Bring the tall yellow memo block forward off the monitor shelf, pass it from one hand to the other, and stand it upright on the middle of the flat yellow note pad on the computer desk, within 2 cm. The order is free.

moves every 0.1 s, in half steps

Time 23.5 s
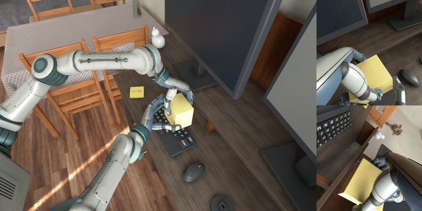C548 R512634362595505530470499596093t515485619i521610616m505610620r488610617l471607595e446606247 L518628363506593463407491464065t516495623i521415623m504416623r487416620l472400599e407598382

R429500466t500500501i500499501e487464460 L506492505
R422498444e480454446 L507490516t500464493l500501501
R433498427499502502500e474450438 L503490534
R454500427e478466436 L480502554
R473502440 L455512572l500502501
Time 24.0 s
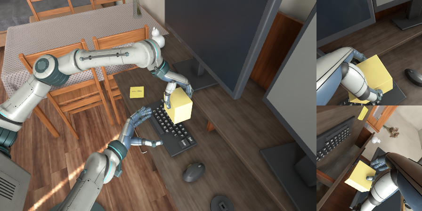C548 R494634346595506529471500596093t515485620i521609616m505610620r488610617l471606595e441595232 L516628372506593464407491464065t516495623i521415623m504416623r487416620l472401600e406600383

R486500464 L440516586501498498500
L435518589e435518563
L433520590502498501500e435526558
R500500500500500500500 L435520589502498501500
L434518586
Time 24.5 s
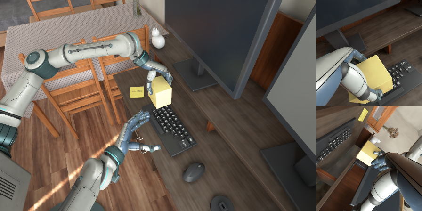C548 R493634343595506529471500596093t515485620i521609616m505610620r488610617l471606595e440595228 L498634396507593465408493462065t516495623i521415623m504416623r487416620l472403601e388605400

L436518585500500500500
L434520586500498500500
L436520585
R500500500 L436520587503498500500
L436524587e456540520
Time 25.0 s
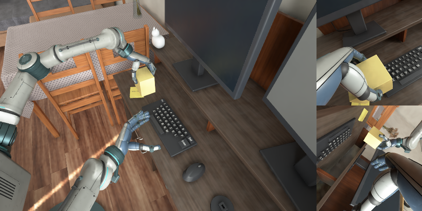C548 R493634343595506529471500596093t515485620i521609616m505610620r488610617l471606595e440595228 L482640418508594466408494460065t516495623i521415623m504416623r487416620l472403601e373613408

L438532581
L442548577500498500500
L456562557
L470572538503498500500
L486566520
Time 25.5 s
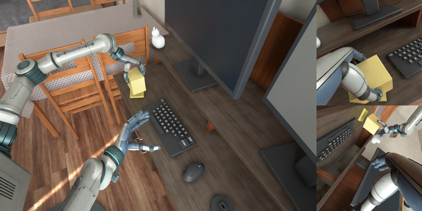C548 R493634343595506529471500596093t515485620i521609616m505610620r488610617l471606595e440595228 L469655436510594467409495459065t515495623i521415623m504416623r487416620l472403601e363624411

L495550506
L497524500500500500500
L498504499
hold
hold
hold
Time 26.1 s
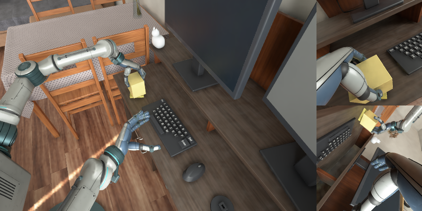C548 R493634343595506529471500596093t515485620i521609616m505610620r488610617l471606595e440595228 L469662436510594467409495459065t515495623i521415623m504416623r487416620l472403601e361626412

Lt499465493m500514498r501506499
hold
L501494498
hold
hold
hold
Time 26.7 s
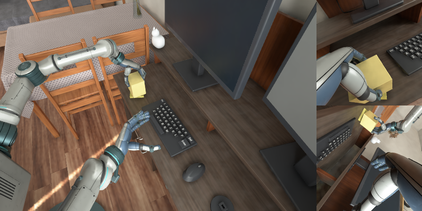C548 R493634343595506529471500596093t515485620i521609616m505610620r488610617l471606595e440595228 L469661436510594467409495459065t515495623i521415623m504415623r488415619l472403601e361626412

L498500499
L498504499
L500508500
L500508500
L500508500
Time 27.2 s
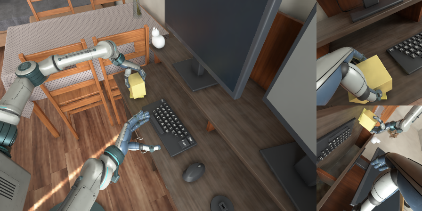C548 R493634343595506529471500596093t515485620i521609616m505610620r488610617l471606595e440595228 L469663436510594467409495459065t515495623i521415623m504416623r488416619l472403601e361626412

L497510500
L500500500t501465493
hold
hold
hold
hold
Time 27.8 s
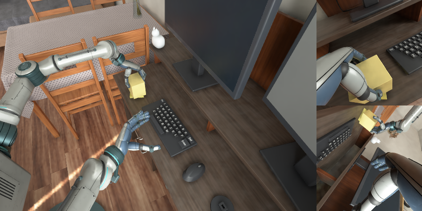C548 R493634343595506529471500596093t515485620i521609616m505610620r488610617l471606595e440595228 L469663436509594467409495459065t515495623i521415623m504416623r488416619l472403601e362626412

hold
Lt501470495i500516500m500512498r500506500
L497500500t500487499i500507500m500505499r500502500
Lt500501500i500499500m500499500r500499500
Lt499503500i500498500m500497500r500497500l500498499
Lt499505500i500496500m500496500r500495500l500497499
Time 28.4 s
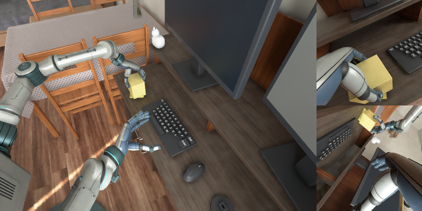C548 R493634343595506529471500596093t515485620i521609616m505610620r488610617l471606595e440595228 L469663436509594467409495459070t515498623i521412623m504413623r488413619l472402600e361626412

Lt500512499i500487498m500485500r500485500l500497498
Lt500509499i500486497r500487500
Lt500504500i500488497m500491500l500498499
L500498500i500497499
L500480500t500498500i500502501
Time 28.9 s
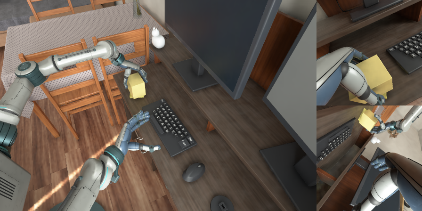C548 R493634343595506529471500596093t515485620i521609616m505610620r488610617l471606595e440595228 L468663436509594467409495459092t515506622i521398620m504400623r488400619l472399599e361626412

L500456500l500502501
L497434497l500503502
L490422494
L475422489
L463428482
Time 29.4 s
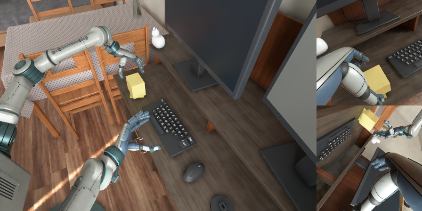C548 R493634343595506529471500596093t515485620i521609616m505610620r488610617l471606595e440595228 L466646435510594467409495459090t515505622i521401620m504400623r488400619l472402600e361623411

L460442482
L466456484
L479474490
L493490496
hold
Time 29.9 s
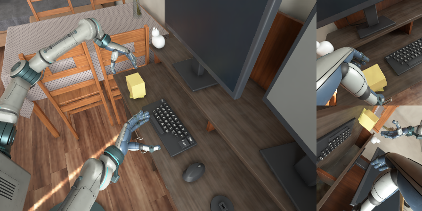C548 R493634343595506529471500596093t515485620i521609616m505610620r488610617l471606595e440595228 L459636432510594467409495459090t515505622i521401620m504400623r488400619l472402600e357625412

L500500500
hold
hold
hold
hold
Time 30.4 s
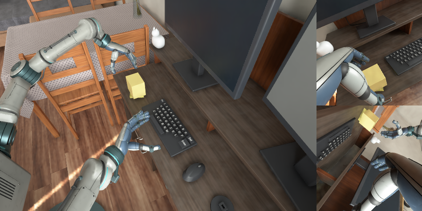C548 R493634343595506529471500596093t515485620i521609616m505610620r488610617l471606595e440595228 L458636432510594467409495459090t515505622i521401620m504400623r488400619l472402600e357625412

hold
hold
hold
hold
hold
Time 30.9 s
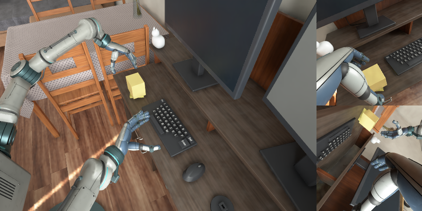C548 R493634343595506529471500596093t515485620i521609616m505610620r488610617l471606595e440595228 L458636432510594467409495459090t515505622i521401620m504400623r488400619l472402600e357625412

done
